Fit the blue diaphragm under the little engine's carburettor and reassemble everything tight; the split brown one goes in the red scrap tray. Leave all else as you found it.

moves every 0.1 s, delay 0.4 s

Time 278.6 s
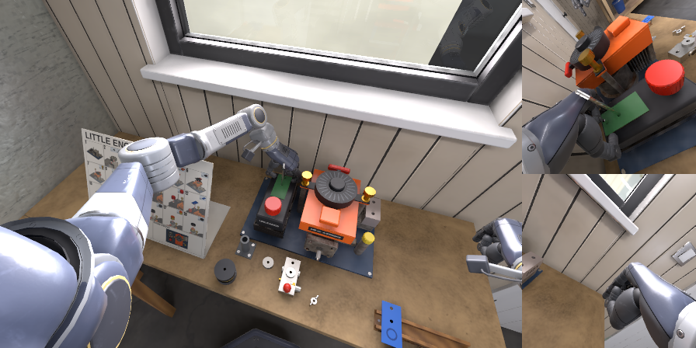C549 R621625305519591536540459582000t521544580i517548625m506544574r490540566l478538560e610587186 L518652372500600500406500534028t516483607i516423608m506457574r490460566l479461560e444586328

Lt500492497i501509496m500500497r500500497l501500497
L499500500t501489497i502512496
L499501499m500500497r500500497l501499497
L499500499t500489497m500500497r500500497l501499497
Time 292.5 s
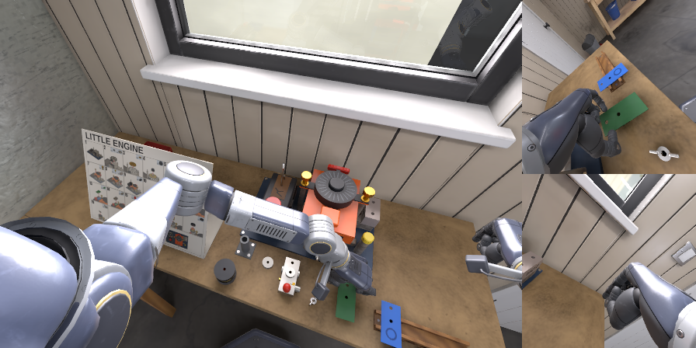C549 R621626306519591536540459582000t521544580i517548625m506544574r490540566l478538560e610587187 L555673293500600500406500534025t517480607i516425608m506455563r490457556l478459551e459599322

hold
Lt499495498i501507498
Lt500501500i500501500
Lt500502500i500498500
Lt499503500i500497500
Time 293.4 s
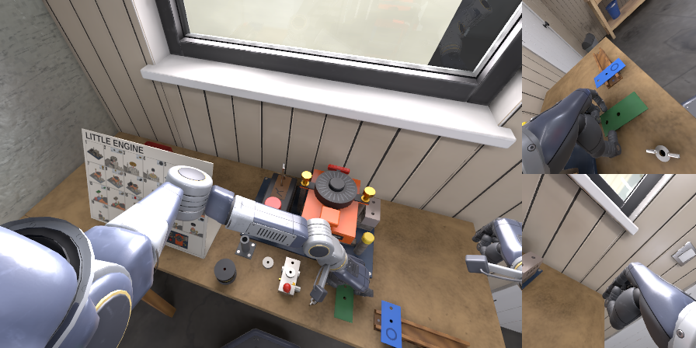C549 R621626306519591536540459582000t521544580i517548625m506544574r490540566l478538560e610587187 L555675293501600500406501534028t517482607i516424608m506455563r490457556l478459551e459600321

L499496499m500500506l501501504
L499489499m500501505r500500502l500500503
L499479500m500501504r500500502l500500502
L499470500e498485509
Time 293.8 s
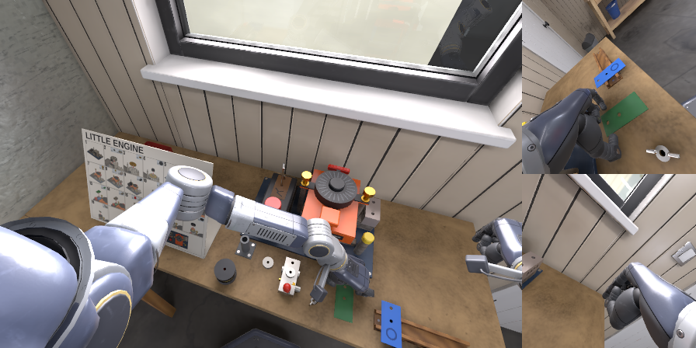C549 R621626306519591536540459582000t521544580i517548625m506544574r490540566l478538560e610587187 L555675293501600500406501534034t516486609i515420610m506455569r490459561l478460554e459600321

L496463501t500498500i500502500r500501503l501501502e496481511
L493457504t501494499i501506499m500500499r500501501l501500500e492479511
L489454508t500498500i500502500m499500500r500501502l501500501e487478511
L484454512t501494499i501505499m500500498r500500499l500500499e483477510
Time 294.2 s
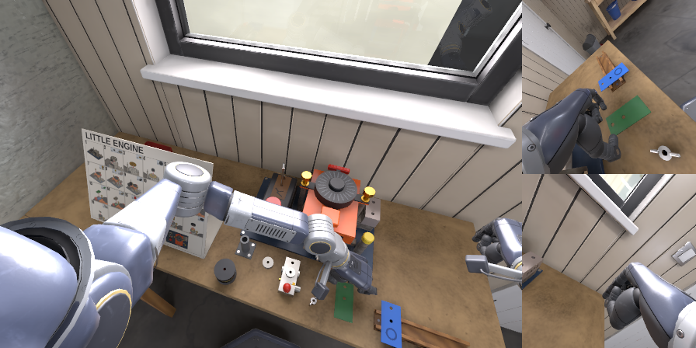C549 R621626306519591536540459582000t521544580i517548625m506544574r490540566l478538560e610587187 L555666293501600500406501534033t515486609i515420610m506457574r490459563l478460558e458596324

L481454515t501491498i501508497m500500497r500500497l500500497e479476509
L481453516t501490498i502510497l501500497e479476507
L481454515t500505499i500496499m500500502r500500502l500500502e480478505
L481454515r500500502l500500502e481477504
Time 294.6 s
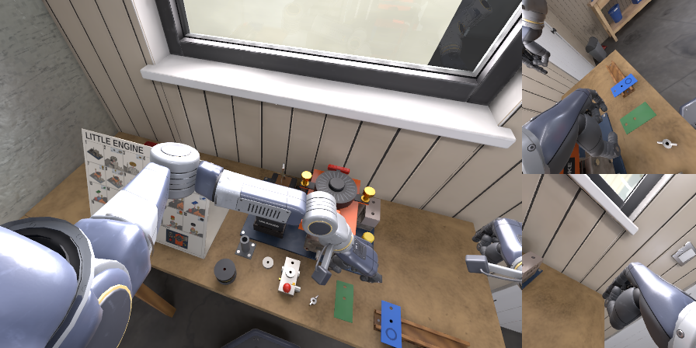C549 R621626306519591536540459582000t521544580i517548625m506544574r490540566l478538560e610587187 L551647297501600500406501534028t516482609i516424610m506457573r490460565l479461559e452586329

L481454516e482476503
L481454517r500500502l501500501
L480457521
L479462526
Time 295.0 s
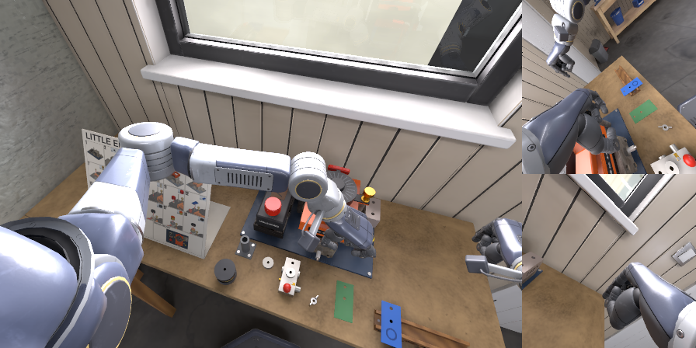C549 R621626306519591536540459582000t521544580i517548625m506544574r490540566l478538560e610588187 L543627304501600500406501534025t516481607i517425608m506457573r490460564l478461558e443576331

L478470533
L479479540e486491497
L480489545
L482500547
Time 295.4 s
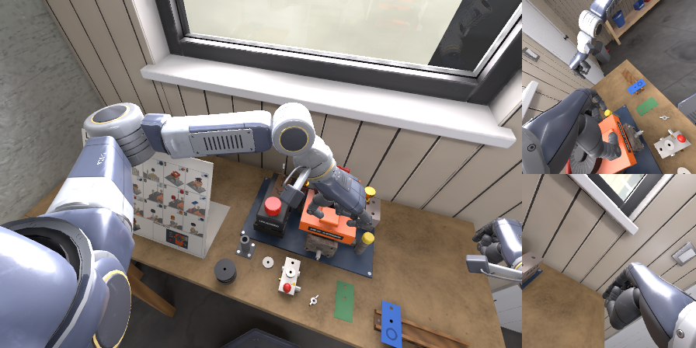C549 R621626306519591536540459582000t521544580i517548625m506544574r490540566l478538560e610587187 L535608314501600500406501534030t516484607i516423608m506456574r490460566l479461559e435569331

L484510547
L486516546e503507500
L487519546
L488521545
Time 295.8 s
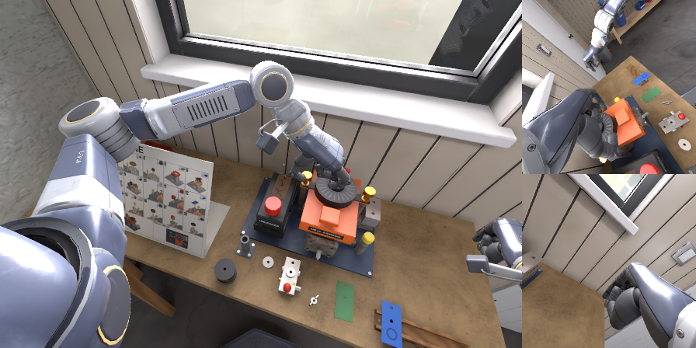C549 R621625306519591536540459582000t521544580i517548625m506544574r490540566l478538560e610587187 L527602333501600500406501534030t516484607i516423608m506456574r490460566l479461559e429568330

L488521543
L488519542e516503504
L490516536e516500504
L493511526
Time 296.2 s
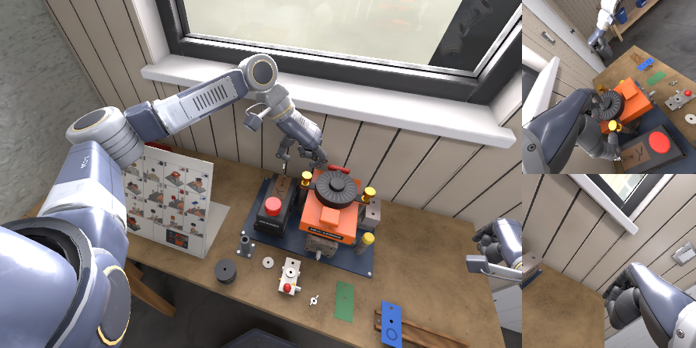C549 R621626306519591536540459582000t521544580i517548625m506544574r490540566l478538560e610587187 L522611354501600499406501534030t516484607i516423608m506456574r490460566l479461559e431572330

L496507515
L498502505
hold
hold
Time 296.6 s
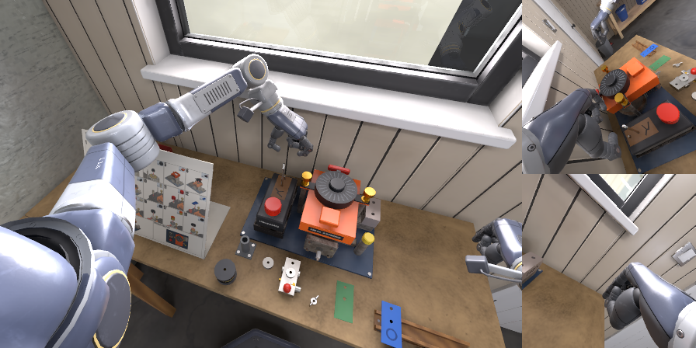C549 R621626305519591536540459582000t521544580i517548625m506544574r490540566l478538560e610588186 L518618369501600499406501534030t516484607i516423608m506456574r490460566l479461559e437573331

hold
hold
hold
hold
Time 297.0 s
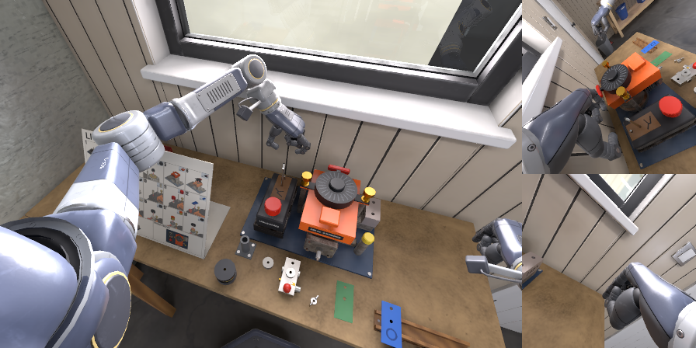C549 R621626305519591536540459582000t521544580i517548625m506544574r490540566l478538560e610588186 L518619371501600500406501534030t516484607i516423608m506456574r490460566l479461559e438574331

L499510499
L499522500
L499534500
L499540499e505517497
L499543499e507517497
L499542499e508517496
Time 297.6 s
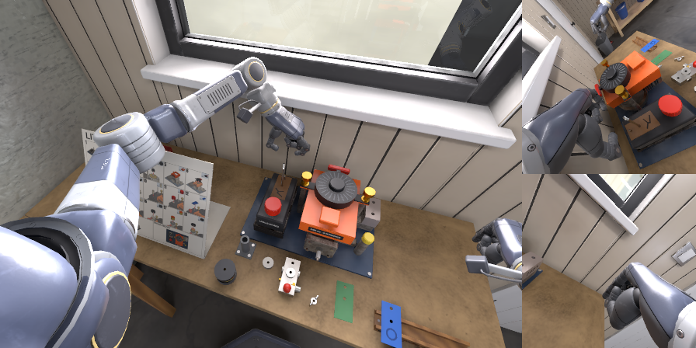C549 R621626305519591536540459582000t521544580i517548625m506544574r490540566l478538560e610587187 L518624371501600500406501534030t516484607i516423608m506456574r490460566l479461559e439576331

L499536499
L499528499
L499520499
L499514499
